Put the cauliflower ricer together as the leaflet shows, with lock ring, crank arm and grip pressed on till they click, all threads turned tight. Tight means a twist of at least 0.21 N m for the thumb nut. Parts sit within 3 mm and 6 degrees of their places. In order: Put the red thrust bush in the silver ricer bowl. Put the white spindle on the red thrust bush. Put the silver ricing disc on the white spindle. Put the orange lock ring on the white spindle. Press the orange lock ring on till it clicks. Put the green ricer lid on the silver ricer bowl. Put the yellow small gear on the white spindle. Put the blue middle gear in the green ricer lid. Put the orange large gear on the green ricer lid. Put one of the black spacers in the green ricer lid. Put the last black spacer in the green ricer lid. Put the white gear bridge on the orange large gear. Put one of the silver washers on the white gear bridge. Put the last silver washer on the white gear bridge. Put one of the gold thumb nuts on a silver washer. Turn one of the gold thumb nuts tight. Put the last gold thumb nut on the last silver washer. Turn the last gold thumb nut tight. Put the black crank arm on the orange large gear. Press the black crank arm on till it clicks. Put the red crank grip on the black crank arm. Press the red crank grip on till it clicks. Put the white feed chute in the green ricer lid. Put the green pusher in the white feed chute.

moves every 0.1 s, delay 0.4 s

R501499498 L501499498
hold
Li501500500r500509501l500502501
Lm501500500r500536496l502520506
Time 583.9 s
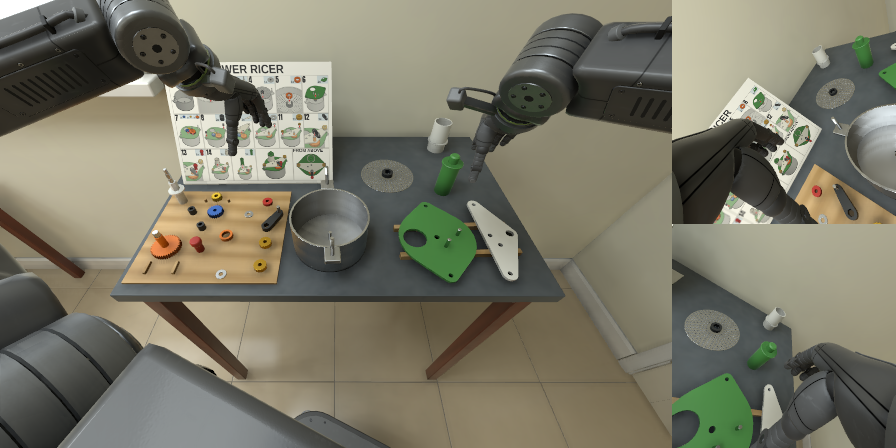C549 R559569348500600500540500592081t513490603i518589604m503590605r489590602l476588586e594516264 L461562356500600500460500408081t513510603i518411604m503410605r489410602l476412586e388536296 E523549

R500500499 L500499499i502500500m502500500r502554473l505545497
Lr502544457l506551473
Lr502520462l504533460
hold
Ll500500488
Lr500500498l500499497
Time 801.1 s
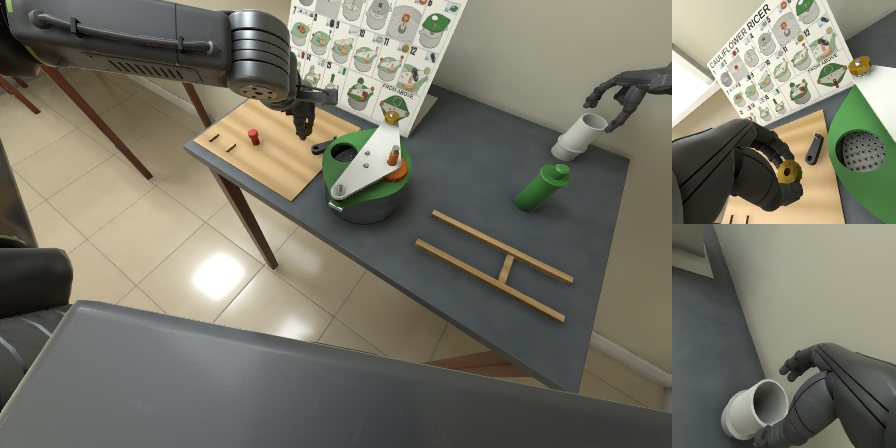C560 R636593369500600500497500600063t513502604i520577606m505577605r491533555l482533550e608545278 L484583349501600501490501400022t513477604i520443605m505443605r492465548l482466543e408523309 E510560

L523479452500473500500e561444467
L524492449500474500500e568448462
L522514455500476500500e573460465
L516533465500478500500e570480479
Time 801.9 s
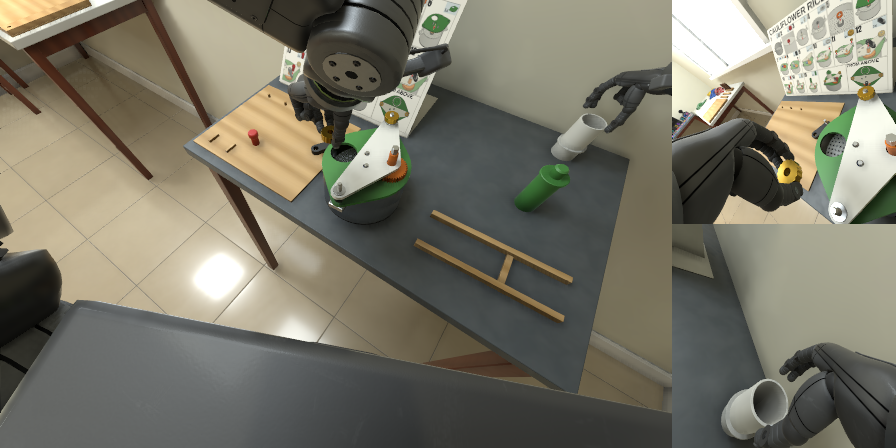C560 R636593369500600500498500600063t513502604i520577606m505577605r491533555l482533550e608545278 L497567324501600501545500411022t513477604i520443605m505443605r491464547l482465542e440487294 E510560

L499505498
hold
hold
hold
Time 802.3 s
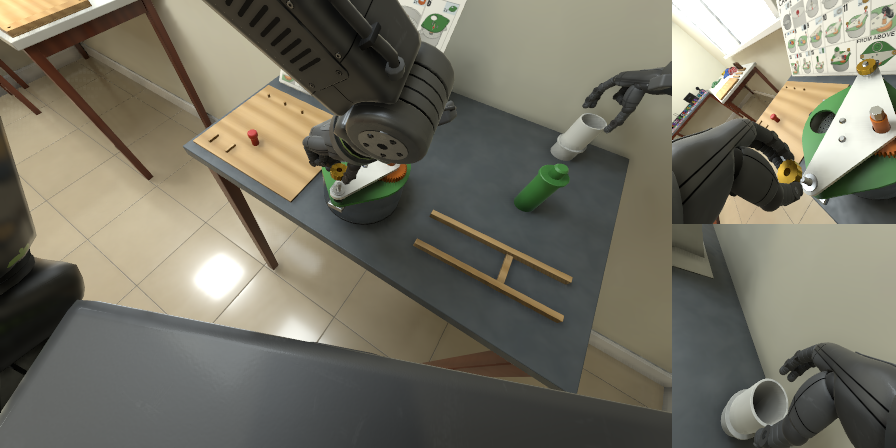C560 R636594369500600500498500600063t513502604i520577606m505577605r491533555l482533550e608545278 L499579319500600500557500418022t513477604i520443605m505443605r491464547l482465542e455486293 E510560

hold
hold
L498503500502500500500
L498506500504500500500
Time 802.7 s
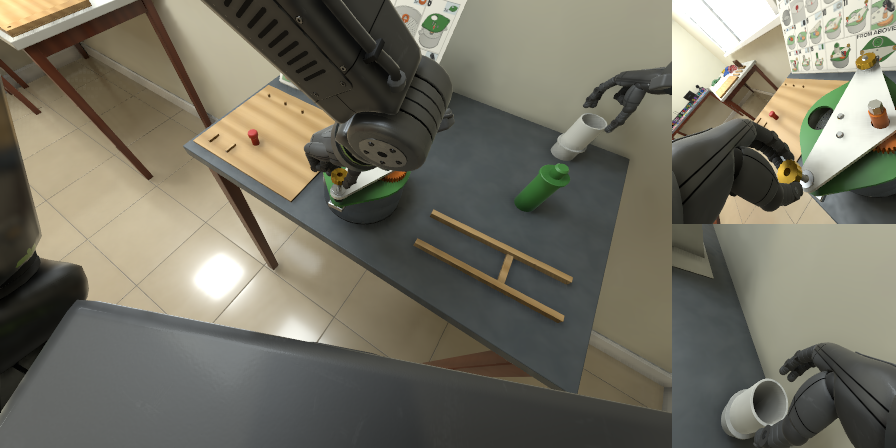C560 R636593369500600500498500600063t513502604i520577606m505577605r491533555l482533550e608545278 L499580318500600500557500418022t513477604i520443605m505443605r491464547l482465542e456487293 E510560

L498510500
L498512500
L498513499
L498512499
L499508499
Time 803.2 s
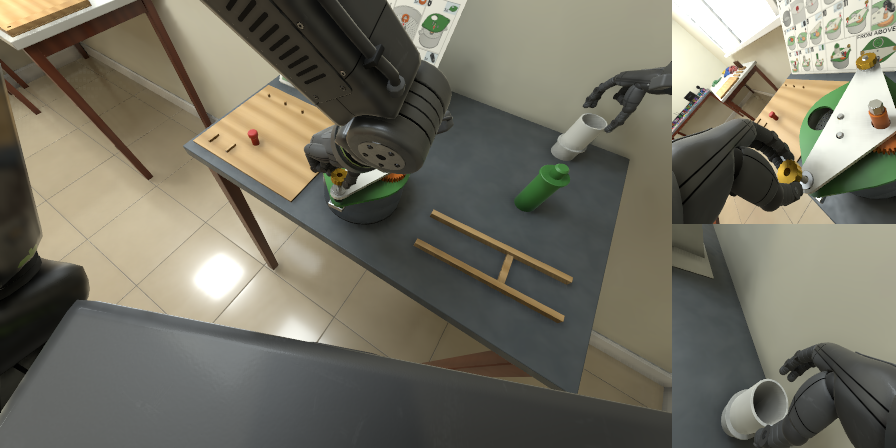C560 R636593369500600500498500600063t513502604i520577606m505577605r491533555l482533550e608545278 L499581319500600501557501418022t513477604i520443605m505443605r491464547l482465542e457487293 E510560

hold
hold
hold
L498501500500522500500e483503507
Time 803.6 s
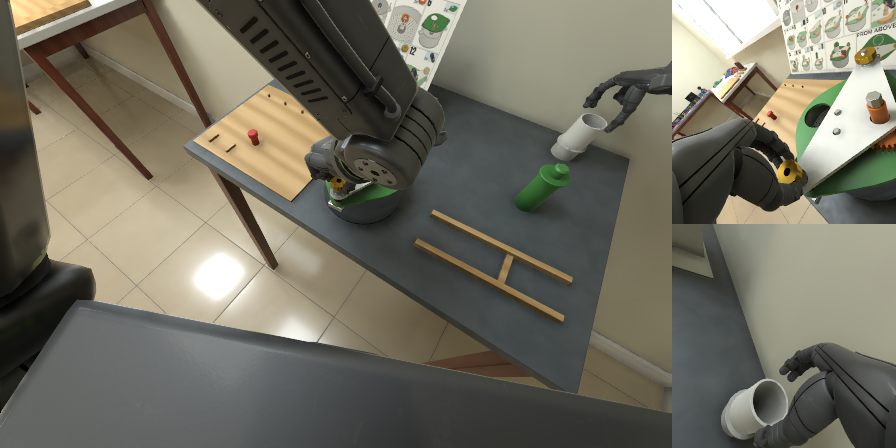C560 R636593369500600500498500600063t513502604i520577606m505577605r491533555l482533550e608545278 L499585319500600503557503418022t513477604i520443605m505443605r491464547l482465542e459489294 E510560

L498501500500544501500e457509518
L498500500500562500500e436515522
L498500500501569500500
L499500499501572499500m500503499r500499500e419524515
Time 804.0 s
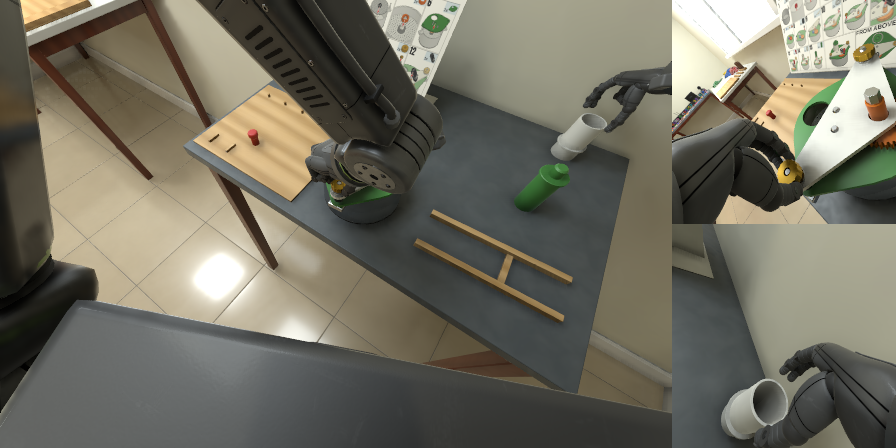C560 R636593369500600500498500600063t513502604i520577606m505577605r491533555l482533550e608545278 L499586319500600503557503418021t513477604i520443605m505443605r491464547l482465542e460489295 E510560

L499500499501573499500e409541515
L499500499501573499500e406557514
L498501499501572499500e417559508
L498501500501566499500e443543501
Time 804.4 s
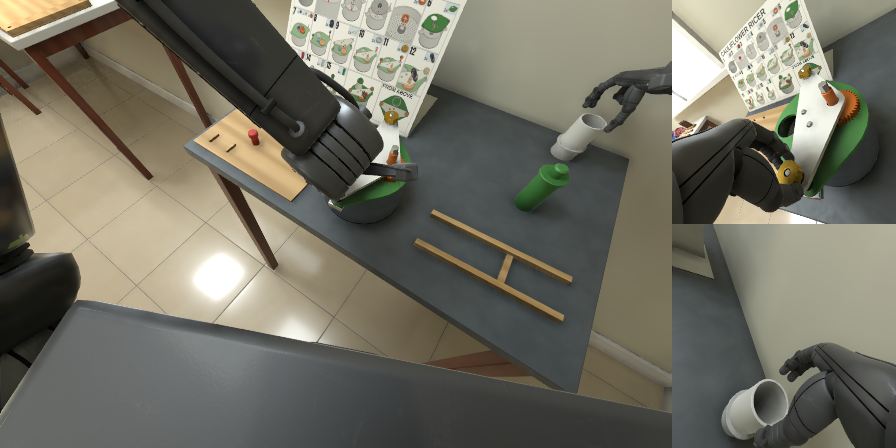C560 R636593369500600500497500600063t513502604i520577606m505577605r491533555l482533550e608545279 L499586319502600502497502400022t513478604i520444605m505444604r491464547l482465542e444492300 E510560

L499500500502559498500
L500500501502553498500i498507498m501505499e478527503
L501500501501552497500e479549513
L501500501500554498500
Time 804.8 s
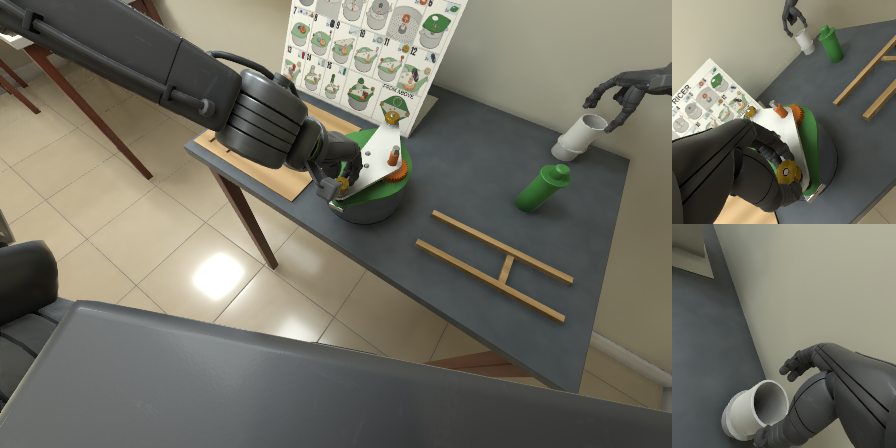C560 R637593369500600500497500600063t513502604i520577606m505577605r491533555l482533550e609545278 L499587318501600499427500432021t512477604i520443605m505443604r491464547l482465542e417505304 E510560

L500500500499560498500
L500500500499566498500i499506499m500503500
L500499499498570498500
L500499498498573498500e541530528
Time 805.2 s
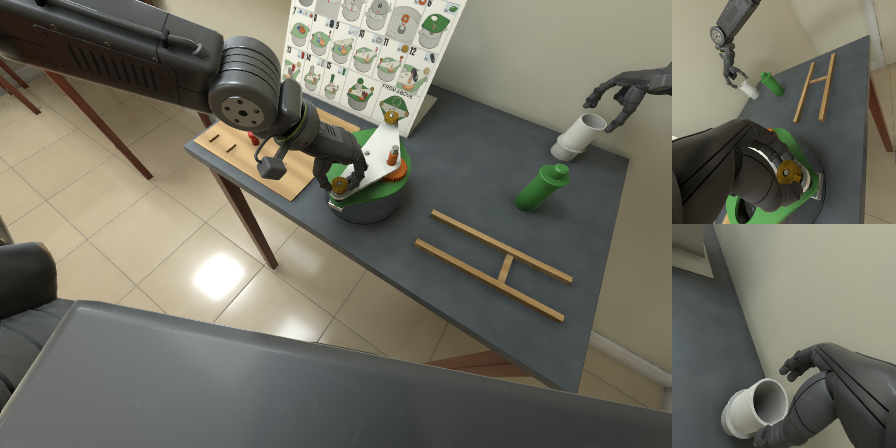C560 R636593369500600500498500600063t513502604i520577606m505577605r491533555l482533550e608545278 L499587319501600500401501484021t513478604i519443605m505443604r491464547l482465542e407515305 E510560

L501500498498574498500e553516527
L501500497498574498500e564483520
L501500497498562499500e564460510
L500499498499540500500
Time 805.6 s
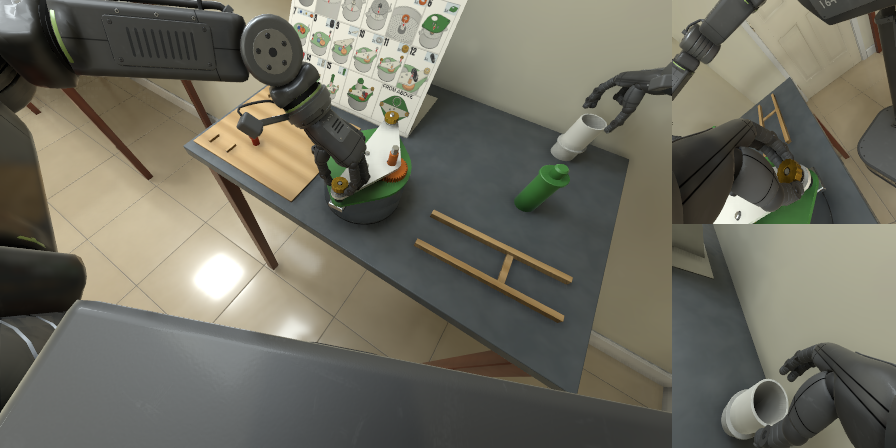C560 R636593369500600500498500600063t513502604i520577606m505577605r491533555l482533550e608545278 L499587320499600499414500552022t514477604i520442605m505443605r491464547l482465542e409532312 E510560

Lt499489497e527477500
hold
hold
hold
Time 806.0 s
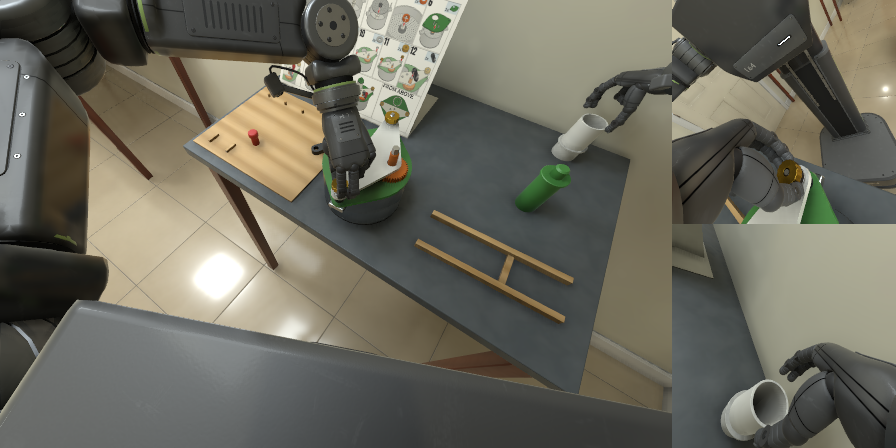C561 R636593369500600500498500600063t513502604i520577606m505577605r491533555l482533550e608545278 L499587319499600498472502596022t514478604i519443605m505444605r491464547l482465542e426530319 E510560

hold
Lt499494499i500503500m500501500
Lt500501500i500501500m500501500
L499499499i500499500m500499500
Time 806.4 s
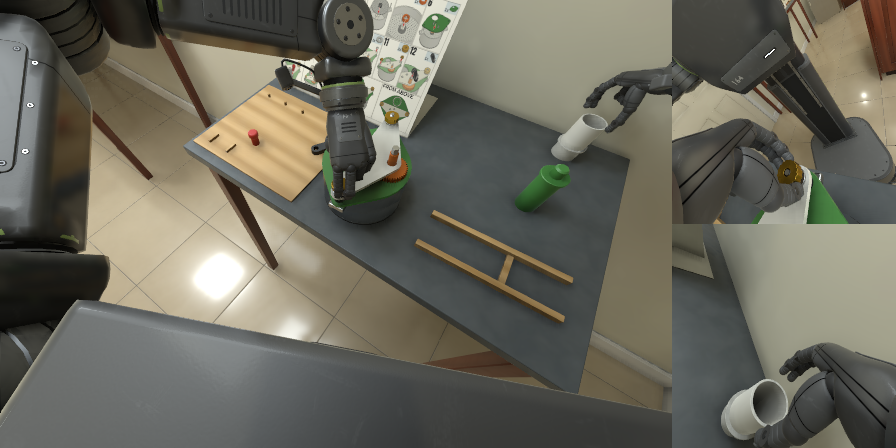C561 R636593369500600500498500600063t513502604i520577606m505577605r491533555l482533550e609545278 L499587319499600498482502598022t514478604i519443605m505444605r491464547l482465542e432524318 E510560

Lt500501500i500498500m500498500
L499499499t500501500i500497500m500497500
L499499499500497500500t500502500i500497500m500497500
L498499499502478499500t500503500i500497500m500497500e483494494
L497499499503457499500
L496499499503441499500t499502500m500498500r500501504l501502502e448502484
L496499499502433499500r500501503l500501504e446502480
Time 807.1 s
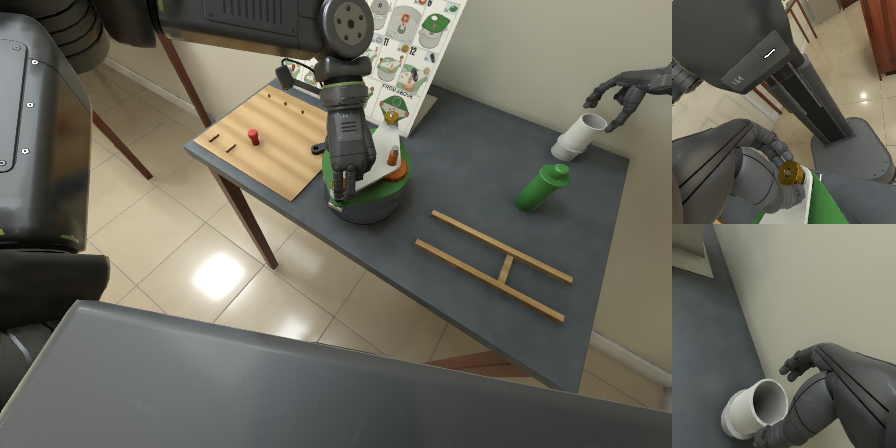C560 R636593369500600500497500600063t513502604i520577606m505577605r491533555l482533550e608545278 L499586319499600498482502598027t514480604i520441606m505441605r491464547l482465542e432524319 E510560

L497499499501429499500r500502505l500501503e450498477
L499498499500429498500r500500503l500501505
L501498498500431497500r500499503e477470473
L502498497500435497500r500500502l501500503
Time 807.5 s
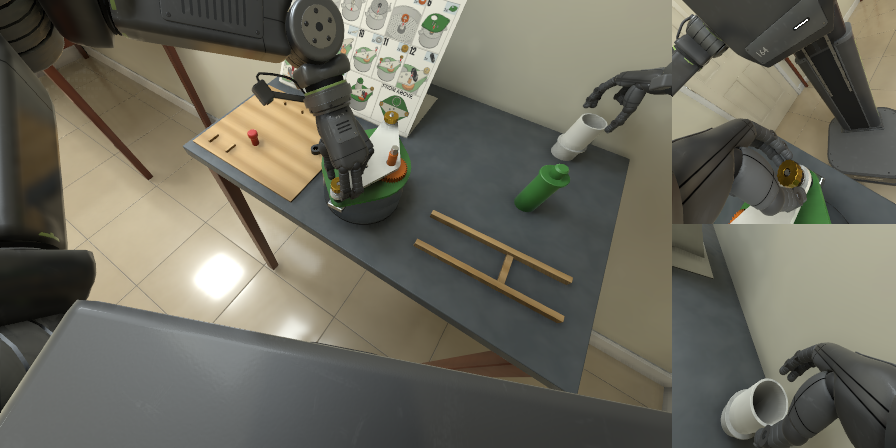C560 R636593369500600500497500600063t513502604i520577606m505577605r491533555l482533550e608545278 L499587319499600501442499581032t513483604i520438606m505438605r491464549l482466543e423522316 E510560

L502497497500444497500
L500497497499455497500e542427467
L499497496499464498500r500501501e533452476
L498499496499469499500e508488493
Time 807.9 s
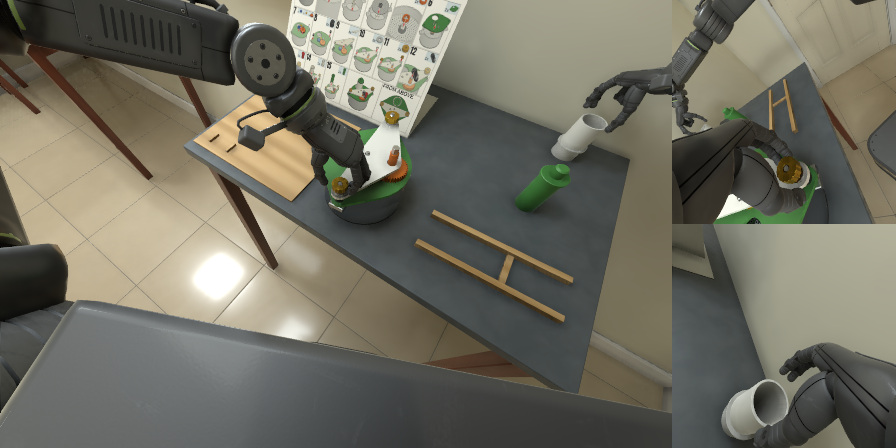C560 R636593369500600500497500600063t513502604i520577606m505577605r491533555l482533550e609545278 L499587320498600501401498517033t513483604i520438606m505438605r491465553l482468549e410518308 E510560

L499499497499470499500e490515509
L499499500500461499500r500500501e483535522
L500499501501448499500
L500498502502437499500
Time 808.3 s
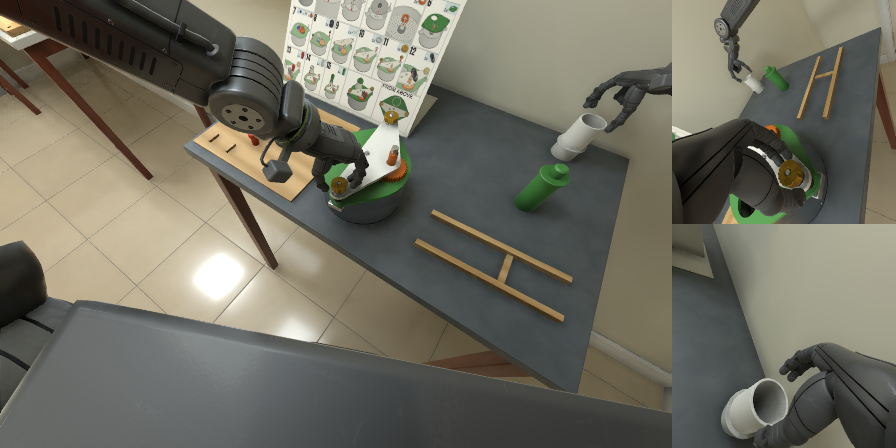C560 R636593369500600500498500600063t513502604i520577606m505577605r491533555l482533550e608545278 L499586319499600501405499468033t513483604i520438606m505438605r491466554l482467549e419497298 E510560

L501497501502431498500e548498518
L502497499502429498500e566483509
L501498498502428499500e583467492
L500499499502428500500e585467484
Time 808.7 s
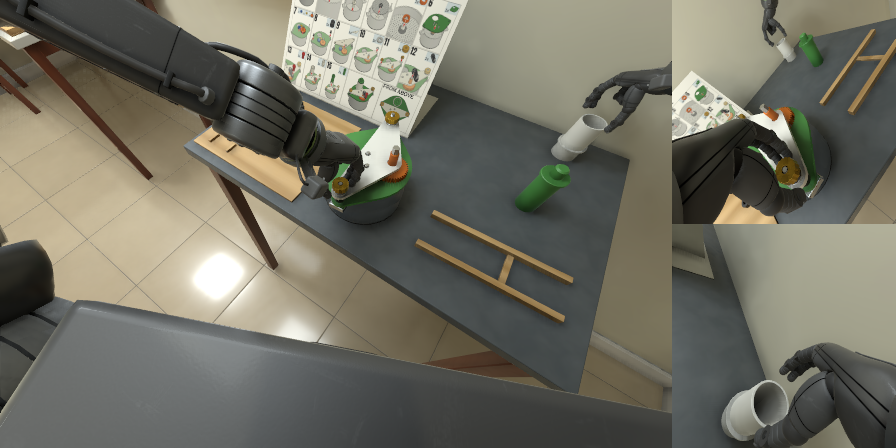C560 R637593369500600500497500600063t513502604i520577606m505577605r491533555l482533550e609545278 L499587318498600499429498430033t513483604i520438606m505438605r491466555l482467550e417504302 E510560

L499499499501428501500t500499500i500502500m500501500e581473479
L499499499501427501500t500495500i500506500m500505500e575480475
L499499499501428500500i500506500e563491481
L500499498501443500500t500496500i500506500m500505500
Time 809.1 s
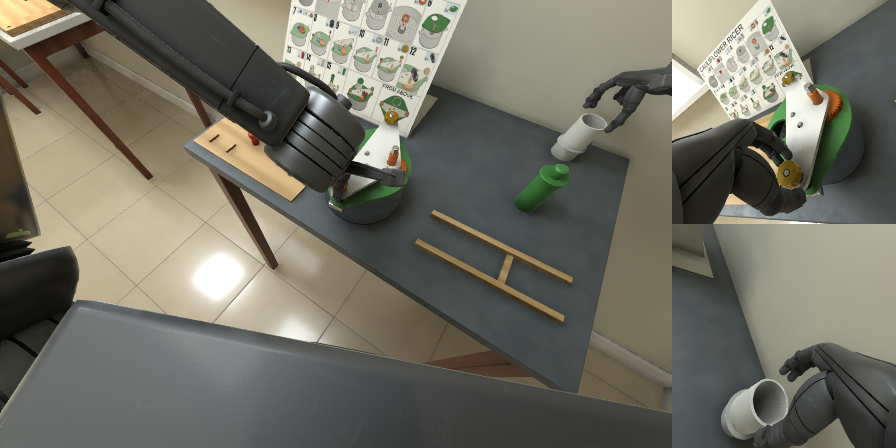C560 R636593369500600500498500600063t513502604i520577606m505577605r491533555l482533550e608545278 L499586319501600499498499400033t513483604i520438606m505438605r491466555l482467550e434500306 E510560

L500499498500465500500t500499500i500502500m500501500
Lt500495499i500503499m500502499r500500499
Lt501491498i499505498m500505498r500500497l500500498
L499500498500513500500t501490498i499506498e499496496
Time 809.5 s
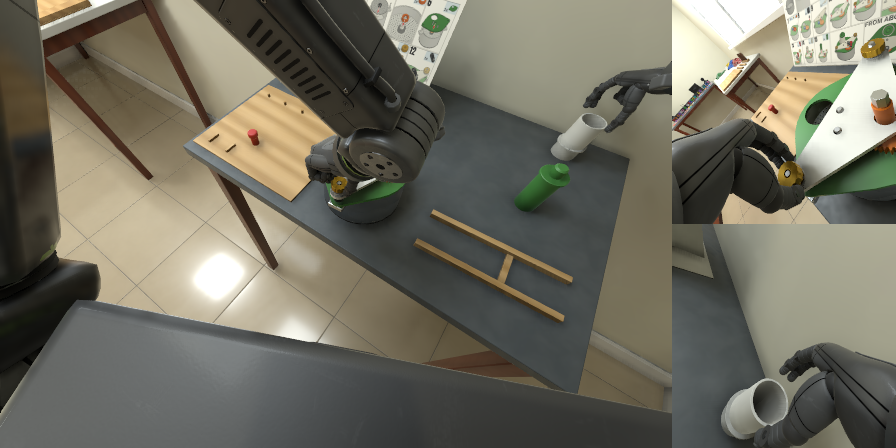C560 R636593369500600500498500600063t513502604i520577606m505577605r491533555l482533550e608545278 L499586319500600500569500428025t513480605i520443606m505442605r491466555l482467550e457492299 E510560

L499500498500536500500t501491498l501500498
L498499498500555500500r500500498l501499498
L498499498500566500500t500491497r500500498e452500509
L498499498500570500500r500500498l500500498e435513520
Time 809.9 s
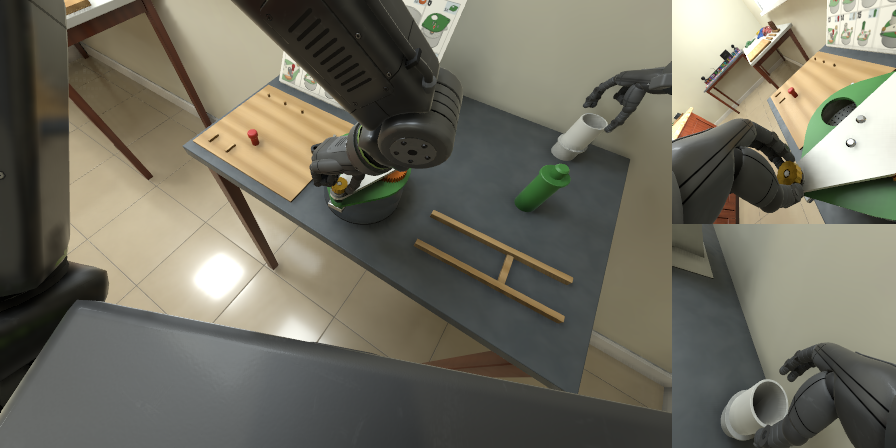C561 R636593369500600500498500600063t513502604i520577606m505577605r491533555l482533550e608545278 L499586319500600500582500443022t513478604i520444605m505443605r492466554l482467548e463493298 E510560

L498500498500571500500t499491497r500500498l500500498
L498499498501572500500
L498499498501572499500t498490498r500499498l500500498e418531510
L498499498501572500500e413548511
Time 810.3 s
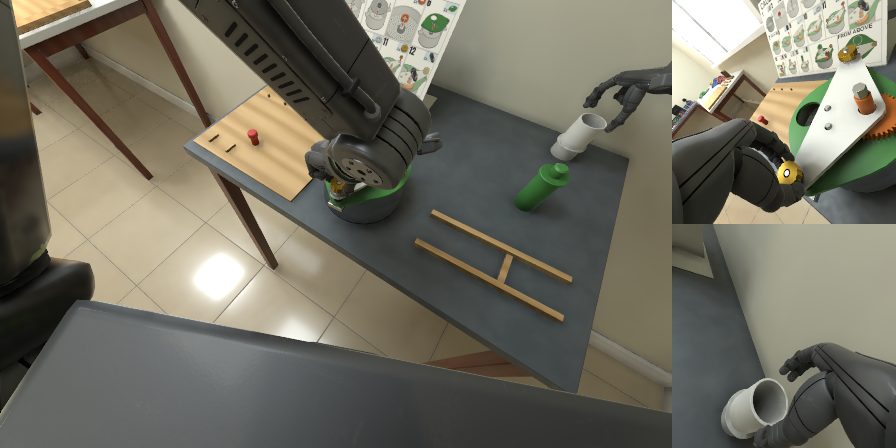C560 R636593369500600500497500600063t513502604i520577606m505577605r491533555l482533550e608545278 L499586319500600500539500408022t514478604i520444605m505443605r492466551l483466546e455491298 E510560

L497499498501572499500e418554507
L497500500501569499500m500505498r500499499l500499499e438545502
L497500500501564499500e460530498
L498499501501559498500e471536504
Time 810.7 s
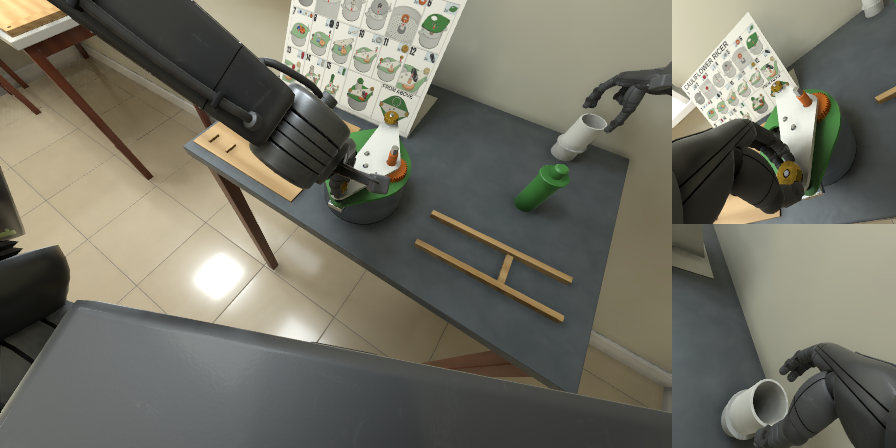C560 R636594369500600500497500600063t513502604i520577606m505577605r491533555l482533550e608545278 L499587319499600499463499407022t514478604i520444605m505443605r492466549l482466544e432497303 E510560

L499499502501558497500e476551512
L498499502500560497500
L498499501499564498500
L499499501499568498500
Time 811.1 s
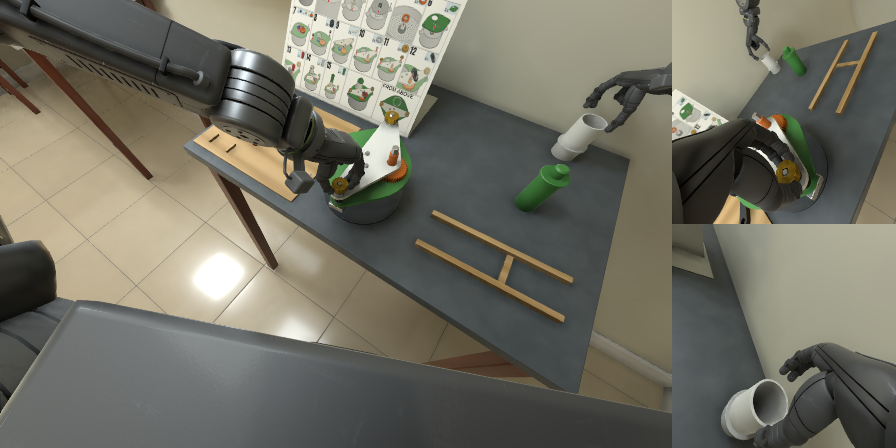C560 R636593369500600500498500600063t513502604i520577606m505577605r491533555l482533550e608545278 L499587318497600500410497457021t513476604i520443605m505441605r492465548l482465543e411510304 E510560

L499499500498571498500e529535526
L499499500498571498500e539521525
L499499500498555498500
L500499499498534498500t498493498i499508498r500499499
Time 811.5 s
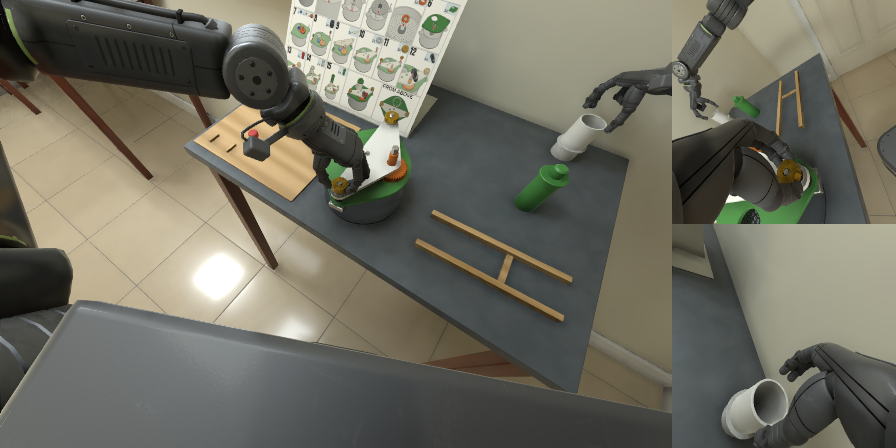C560 R636593369500600500498500600063t513502604i520577606m505577605r491533555l482533550e608545278 L499587319497600502402497521022t514477604i520443605m505442605r492465548l482465543e406525309 E510560

hold
L499499499
hold
hold
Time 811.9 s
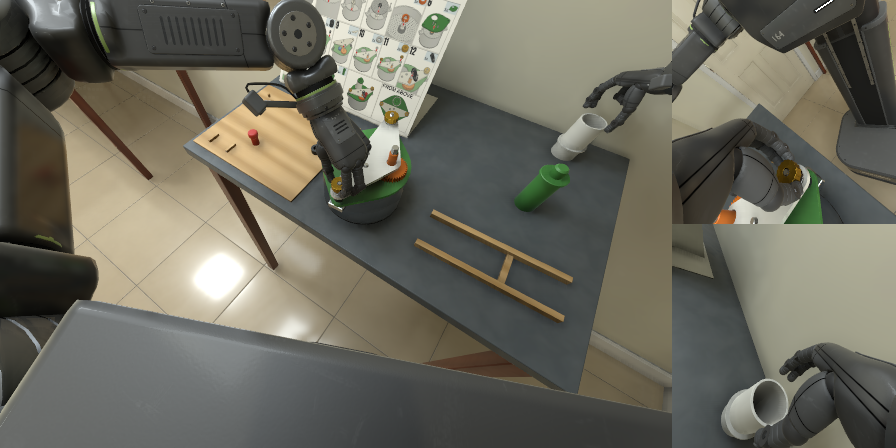C560 R636593369500600500498500600063t513502604i520577606m505577605r491533555l482533550e608545278 L499587319500600501438499578022t514477604i520443605m505442605r492464548l482465543e415533316 E510560

Lt499493498i499505499m500504499
L499498500t500497499i500502499m500502499
Lt500501500i500499500m500499500
Li500499500m500499500
Lt500502500i500499500m500499500
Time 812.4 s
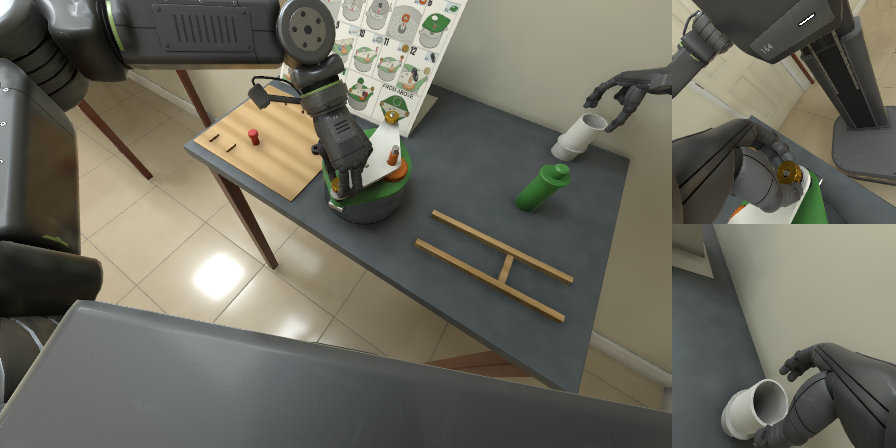C560 R636593369500600500498500600063t513502604i520577606m505577605r491533555l482533550e608545278 L499587319500600500445500583022t513478604i520444605m505442605r492464547l482465543e418534317 E510560

L499499499500496500500t500503500i500498500m500498500
L499500498500478500500t500503500i500497500m500497500e486495493
L498501498500457500500m500498500
L498500498500441500500t500502500i499498500r500500501l500501502e466480478
L498499498500434499500r500500503l500501504
L499498498500435499500r500501503
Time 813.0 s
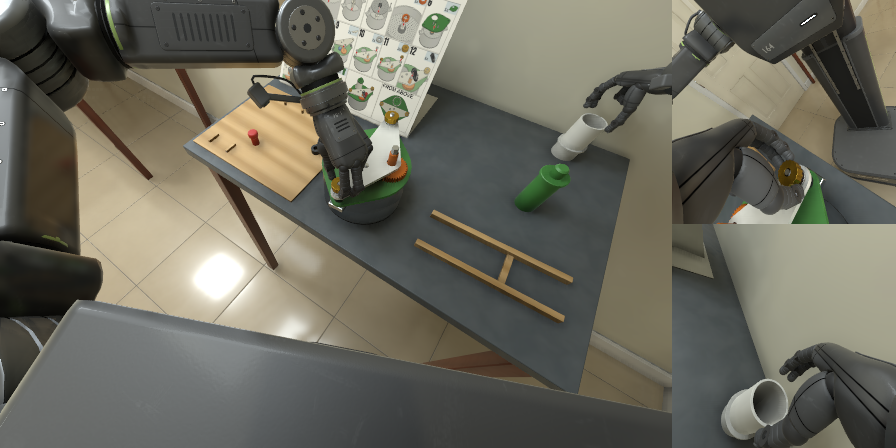C560 R636593369500600500498500600063t513502604i520577606m505577605r491533555l482533550e608545278 L499586319500600500443500582028t513480604i521441605m506439605r492464547l482465543e418534317 E510560

L500498498500438498500r500502506e492452476
L500498497500441498500l501501503e502454480
L500498496499444498500e504473489
L500498497500444498500e507491499
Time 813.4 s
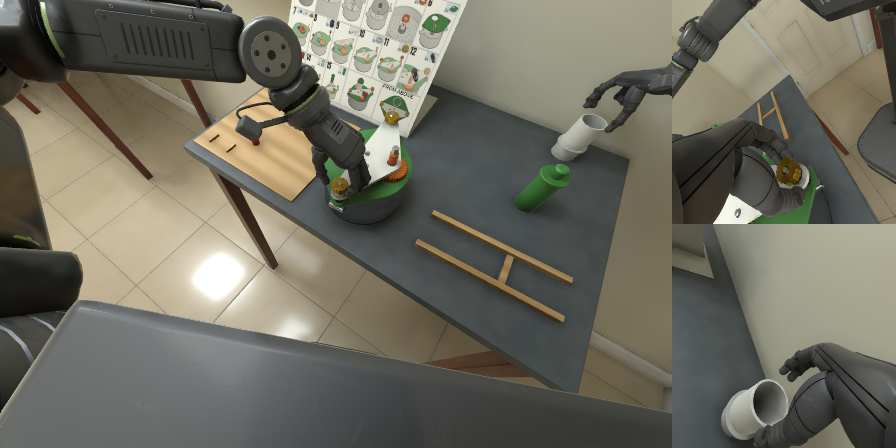C560 R637593369500600500497500600063t513502604i520577606m505577605r491533555l482533550e609545278 L499587319498600501406498534032t513482604i520438605m506438605r492464549l482466545e409529311 E510560

L501498499501440498500r500500501l500500501
L502498501502435498500
L502497501502431497500e548485517
L503497500502429497500e565472513
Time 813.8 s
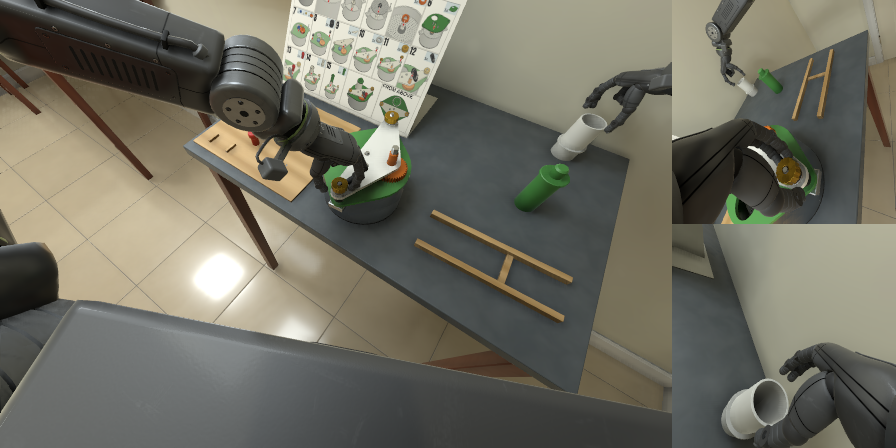C560 R636593369500600500497500600063t513502604i520577606m505577605r491533555l482533550e608545278 L498587319498600500405498470032t513483604i520438605m506438605r492466554l482467549e407516305 E510560

L502497499502428498500e583454499
L501498499502428500500l500500501e594444484
L500498500502427501500e595447472
L499498500502427501500t500499501i500503500m500502500e589458466
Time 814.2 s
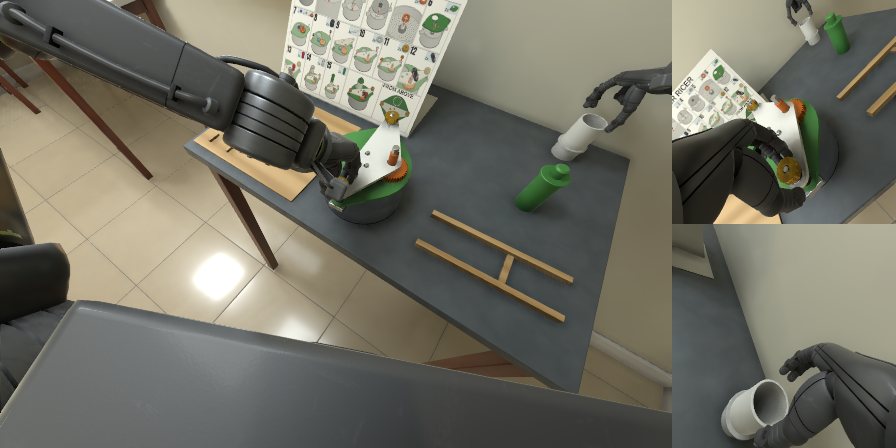C560 R636593369500600500498500600063t513502604i520577606m505577605r491533555l482533550e608545278 L499587319499600499446498416032t513483604i520438605m506438605r492466555l482467549e415514308 E510560

L499498500502427501500t500496501i500506500m500505500r500500501e577474469
L499499500501430500500t500496500e561490480
L500499499501447500500t500495500i500505500m500505500
Li500502500m500501500
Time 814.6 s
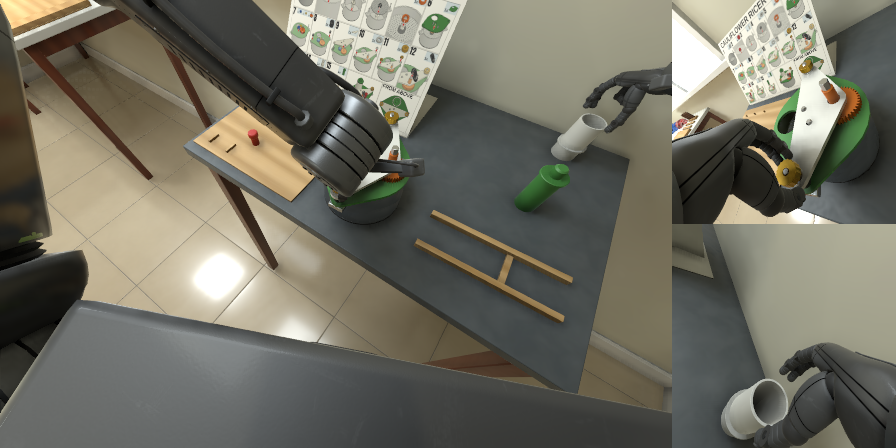C560 R636594369500600500498500600063t513502604i520577606m505577605r491533555l482533550e608545278 L499587319500600499521499402032t513483604i520438605m506438605r492466555l482467550e441499306 E510560

L499499498500486500500t500493499i499504499m500502499r500500499l500500499
L499499498500497500500t502489497i499506498m499505498r500500497l501500498
L499500498500518500500t502488497m499506498e497494494
L498500498500541500500t502488497i499508498m500507498l501500498
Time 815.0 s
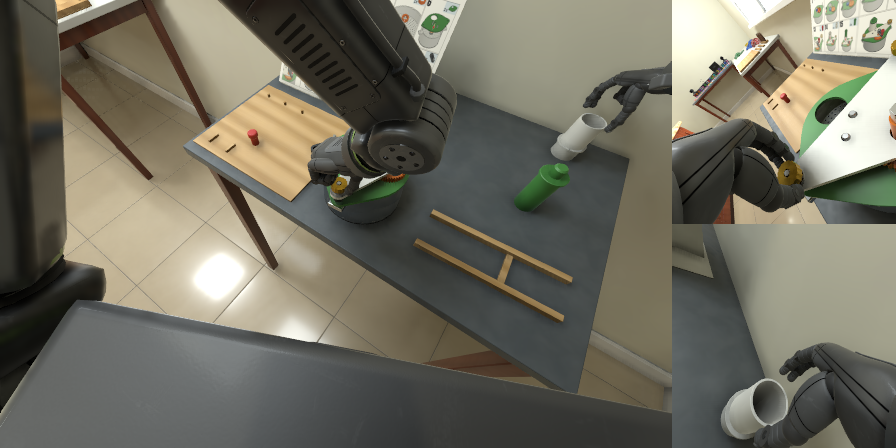C560 R636593369500600500498500600063t513502604i520577606m505577605r491533555l482533550e608545278 L499586319500600500579500439024t512479605i520443606m506442606r492466556l482467550e461493298 E510560

L498499499500558500500m500507498r500500498l501500498e467492499
L498499498500567500500t500488497m500506498r500500498e447503512
L498499499500570500500r500500498l500500498e434512519
L499500499500571500500
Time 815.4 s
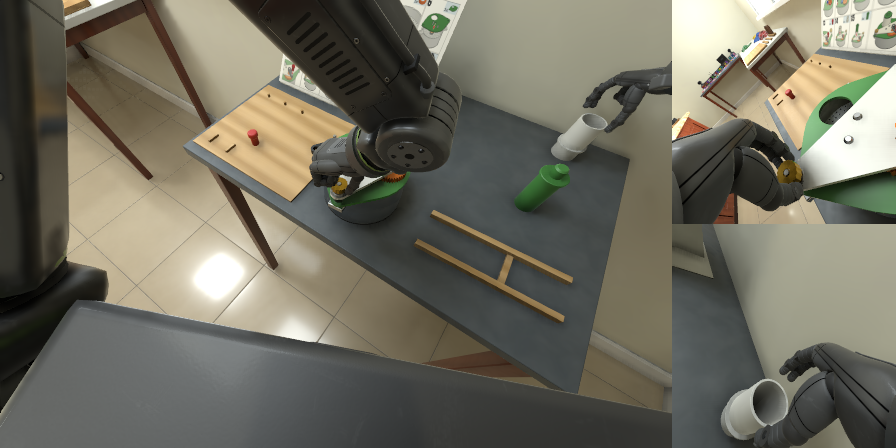C560 R636593369500600500498500600063t513502604i520577606m505577605r491533555l482533550e608545278 L499587319500600500577500436021t513477604i520444605m505443605r492466553l483467548e463492298 E510560

L499499498500571500500r500500498l500500498
L498499498501572499500e417534511
L498499498501572499500r499500498l500499498e411551512
L497500498501571499500e416562511
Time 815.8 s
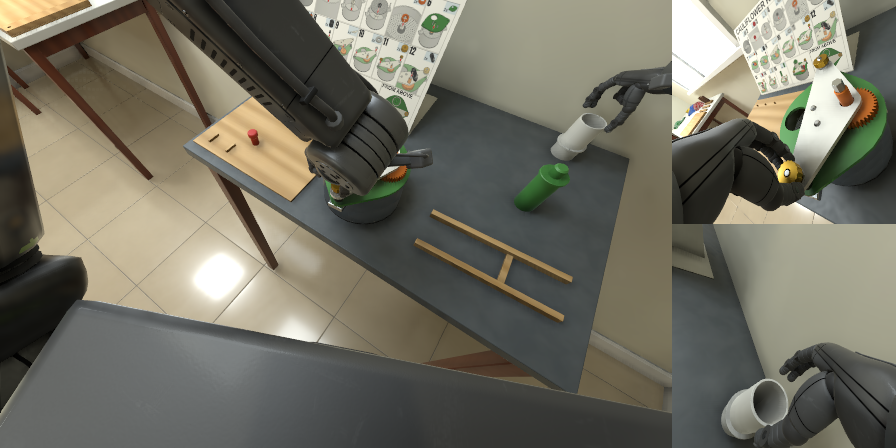C560 R636593369500600500497500600063t513502604i520577606m505577605r491533555l482533550e608545278 L499587319500600500516500401021t514478605i520444605m505444605r492466551l483467546e449492299 E510560

L496500499501568499500e436553504
L497500500501563499500r500499499l500499499e457541502
L498499501501560498500e470546506
L499499501500560498500e479553513
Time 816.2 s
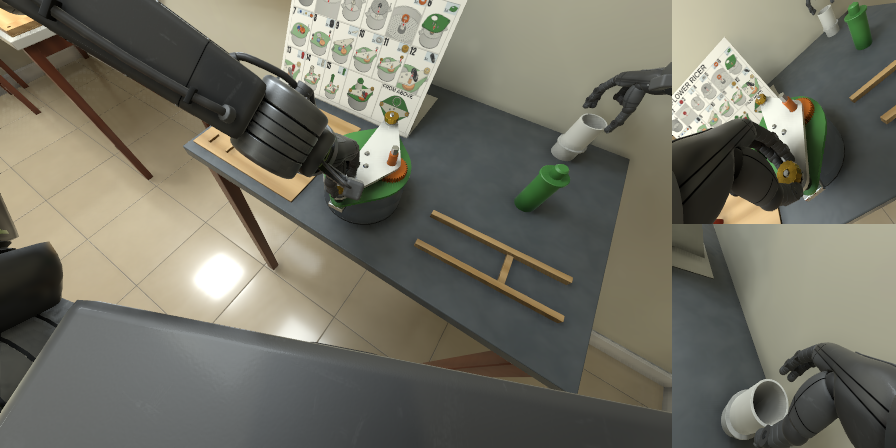C561 R636594369500600500497500600063t513502604i520577606m505577605r491533555l482533550e608545278 L499587318499600499442498419021t513478605i520444606m505443605r492466549l482467544e425500303 E510560

L498499501499562498500
L498499501498565498500t500490497r500499499l500499500
L499499500498569498500
L499499499498571498500e535528526
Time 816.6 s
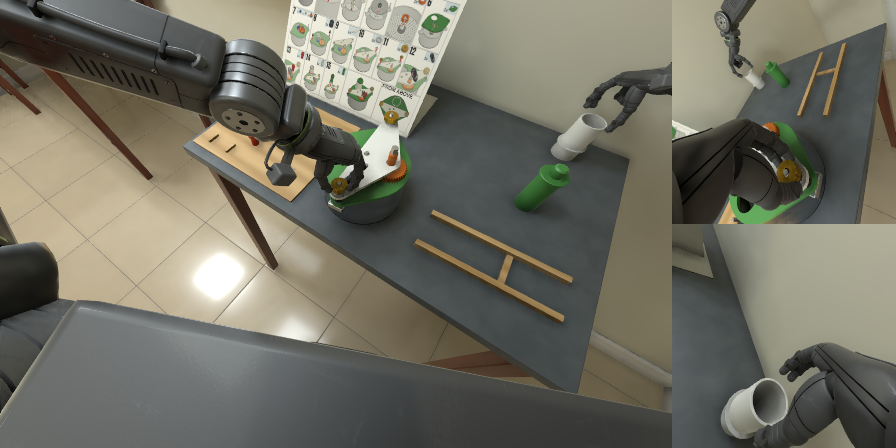C560 R636593369500600500498500600063t513502604i520577606m505577605r491533555l482533550e608545278 L499587319497600501403498476021t513477604i520443606m505442605r492465548l482466543e408515305 E510560

L499499499498567498500e541516524
L499499499498548499500
L499499499498528499500
hold
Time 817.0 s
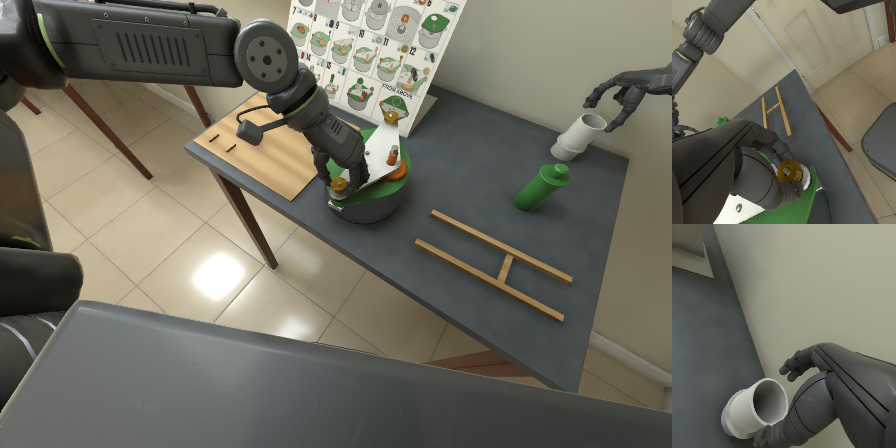C560 R636593369500600500498500600063t513502604i520577606m505577605r491533555l482533550e608545278 L499587319498600502410497545021t514476604i520443606m505442605r492464547l482465543e407531311 E510560

hold
L498499499t498489497
hold
Lt499492498i499506498m500504498
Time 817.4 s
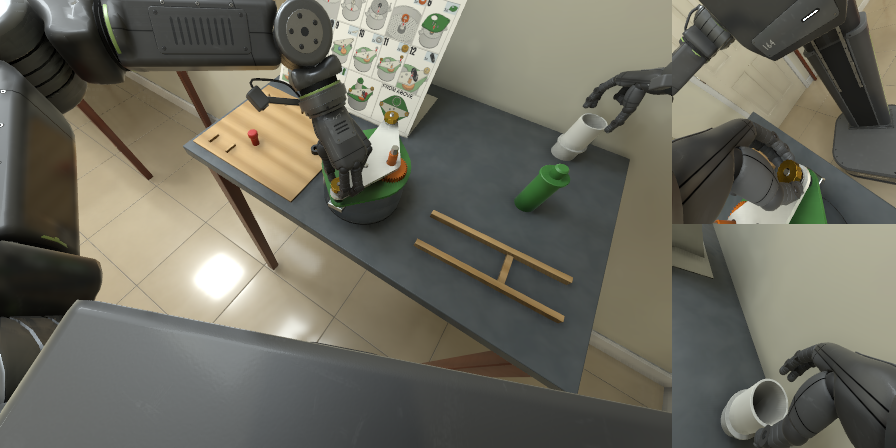C560 R636594369500600500498500600063t513502604i520577606m505577605r491533555l482533550e608545278 L499587319500600501443500582021t514477604i520443606m505443605r492464547l482465543e417535317 E510560

Lt501498500i500502500m500501500
L499498499t501501500i500499500m500499500
Lt501501500i500498500m500499500
Lt501502500i500498500m500498500
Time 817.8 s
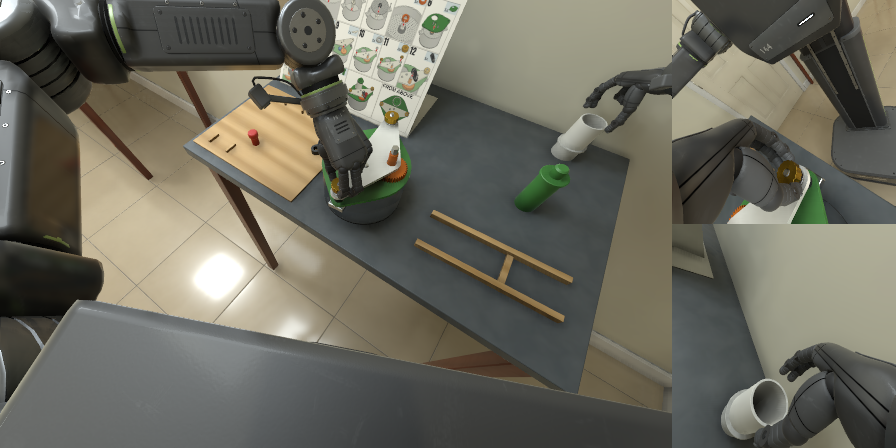C560 R636593369500600500498500600063t513502604i520577606m505577605r491533555l482533550e608545278 L499587319500600500445500584021t512477604i520444606m505443605r492464547l482465543e418535317 E510560

Lt500502500i500498500m500498500
L499499499500495500500t500504500i500496500m500496500
L499500499500476500500m500498500r500500502l500502502
L498501499500455500500r500501503l500501502e471489484
L498501499500439500500r500502504l500502505
